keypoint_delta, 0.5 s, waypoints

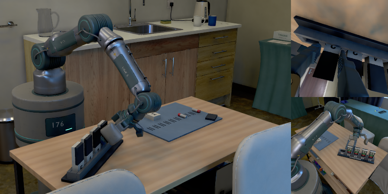R -146 632 1350, -67 71 24, -32 1 -95, 52. Base. Camera 697, 1 32 95, 100 -2 0

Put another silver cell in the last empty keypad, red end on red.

R528480499501502497504503495 B500500500
